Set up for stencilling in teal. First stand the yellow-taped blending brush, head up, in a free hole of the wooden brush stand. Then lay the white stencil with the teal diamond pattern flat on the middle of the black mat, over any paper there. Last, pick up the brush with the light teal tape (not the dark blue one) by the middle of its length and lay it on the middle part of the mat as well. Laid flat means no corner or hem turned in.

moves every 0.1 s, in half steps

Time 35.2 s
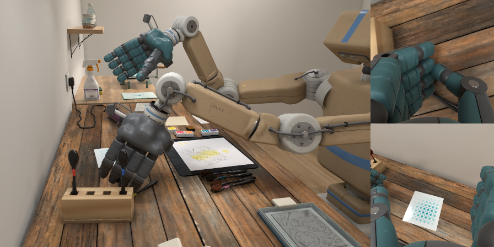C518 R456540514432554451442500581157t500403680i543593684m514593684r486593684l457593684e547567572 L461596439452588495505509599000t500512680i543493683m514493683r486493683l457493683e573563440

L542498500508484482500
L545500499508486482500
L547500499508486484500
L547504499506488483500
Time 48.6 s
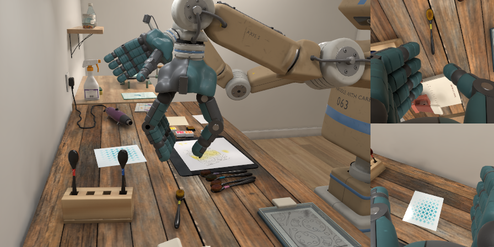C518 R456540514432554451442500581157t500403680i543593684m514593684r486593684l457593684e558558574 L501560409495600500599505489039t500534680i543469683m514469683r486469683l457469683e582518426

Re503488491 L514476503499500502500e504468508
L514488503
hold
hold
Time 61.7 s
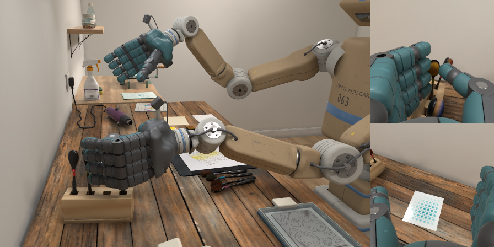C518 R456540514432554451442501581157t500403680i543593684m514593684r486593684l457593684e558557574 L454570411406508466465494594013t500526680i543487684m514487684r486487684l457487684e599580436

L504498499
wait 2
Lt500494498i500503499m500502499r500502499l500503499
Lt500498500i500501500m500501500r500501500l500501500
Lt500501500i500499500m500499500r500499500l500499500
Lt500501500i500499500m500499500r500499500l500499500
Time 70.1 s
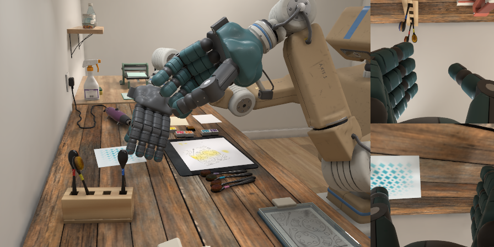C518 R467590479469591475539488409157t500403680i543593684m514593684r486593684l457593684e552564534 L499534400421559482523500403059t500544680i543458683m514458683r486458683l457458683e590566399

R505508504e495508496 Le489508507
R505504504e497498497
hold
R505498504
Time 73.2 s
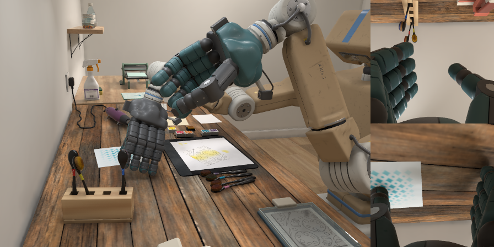C518 R463600479468591475538488408157t500403680i543593684m514593684r486593684l457593684e552568534 L498534400421558482523500403059t500544680i543458683m514458683r486458683l457458683e589566399

R504508501
R504508501
R505496504
hold
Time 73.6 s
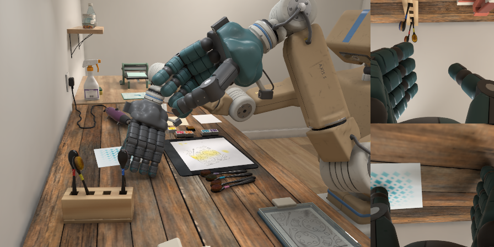C518 R463600479467591476538489408157t500403680i543593684m514593684r486593684l457593684e552569533 L499534400421558482523500403059t500544680i543458683m514458683r486458683l457458683e589566399

hold
hold
hold
Rt500501500
R506498502
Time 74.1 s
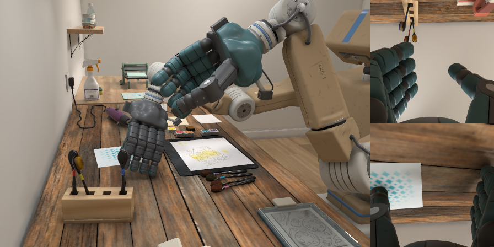C518 R463600479468591475538489408157t500403680i543593684m514593684r486593684l457593684e552569534 L498534400421558482523500403059t500544680i543458683m514458683r486458683l457458683e589566399

R506500502
R508500503
R509500503
R515502505
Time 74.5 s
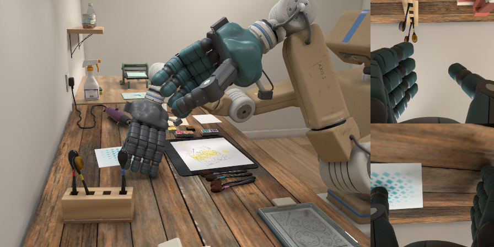C518 R463600479467591475538489408157t500403680i543593684m514593684r486593684l457593684e552570534 L499534400421558482523500403059t500544680i543458683m514458683r486458683l457458683e589566399

R525502509t500501501
R532502511
R536502513
R538504513t500502501
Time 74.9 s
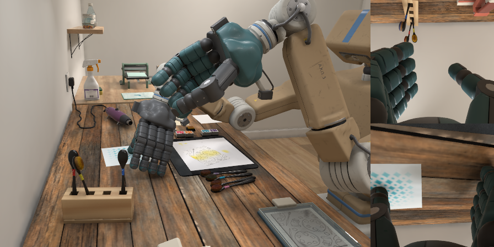C518 R469600481467591475538489408157t500403680i543593684m514593684r486593684l457593684e553578536 L499534400421558482523500403059t500544680i543458683m514458683r486458683l457458683e589566399

R540504514
R540504514
R534504512t500502501
R529504508
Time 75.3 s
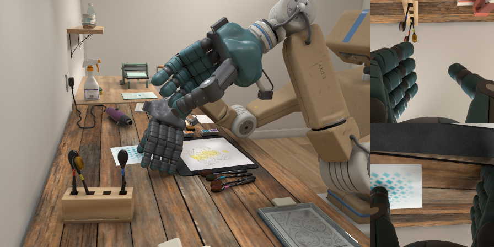C518 R477600483466591476539490408157t500403680i543593684m514593684r486593684l457593684e556586537 L499534400421558482523500403059t500544680i543458683m514458683r486458683l457458683e589566399

R521502507
R513502505
hold
hold
Rt500503501
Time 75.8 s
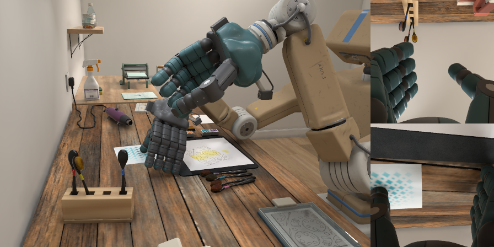C518 R479600483467591476539490408157t500403680i543593684m514593684r486593684l457593684e556588537 L498534400421558482523500403059t500544680i543458683m514458683r486458683l457458683e589566399

hold
R503496503498500499500
hold
R501492503497502497500
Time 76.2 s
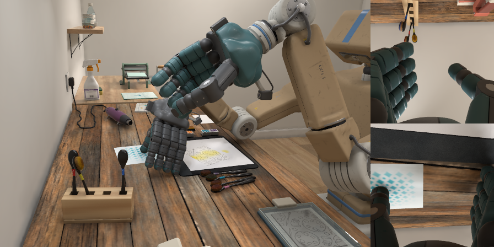C518 R479600483467591476539490408157t500405681i543593684m514593684r486593684l457593684e556588537 L498534400421558482523500403059t500544680i543458683m514458683r486458683l457458683e589566399

R501480503
R497470508498496499500t500500501
R487466519500488500500t500499500
R474472533501478498500t500498499
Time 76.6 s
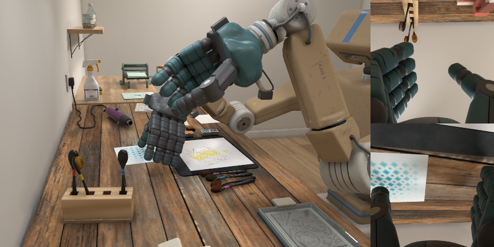C518 R477595486470592474544489411157t500405681i543593684m514593684r486593684l457593684e554583539 L499534400421558482523500403059t500544680i543458683m514458683r486458683l457458683e589566399

R459482545503466497500
R452490553504460495500
R451492555503458497500
R459492549503462499500
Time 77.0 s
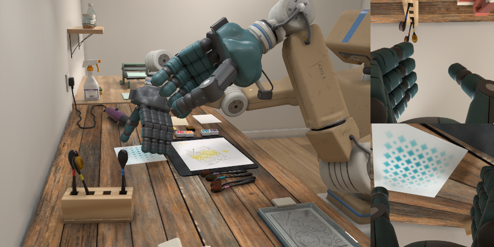C518 R466594496482593469568489428157t500404680i543593684m514593684r486593684l457593684e548568546 L498534400421558481523500403059t500544680i543458683m514458683r486458683l457458683e589566399

R474492538503474499500
R490494524502484501500
R500496513
hold
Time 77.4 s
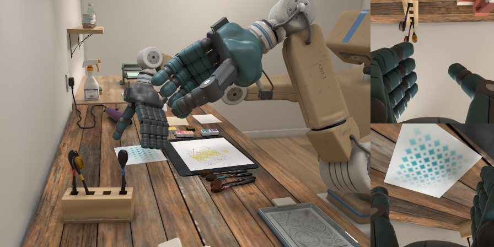C518 R462593500486594468576489435157t500404680i543593684m514593684r486593684l457593684e547557547 L498534400421558481523500403059t500544680i543458683m514458683r486458683l457458683e589566399

hold
hold
R508498503
hold
R506502502
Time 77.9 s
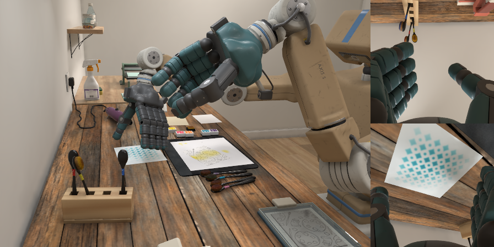C518 R462593500485594468575490435157t500404680i543593684m514593684r486593684l457593684e547557547 L498534400421558482523500403059t500544680i543458683m514458683r486458683l457458683e589566399

R506508500501502503500
R507514498
R507518498501502503500
R504514499
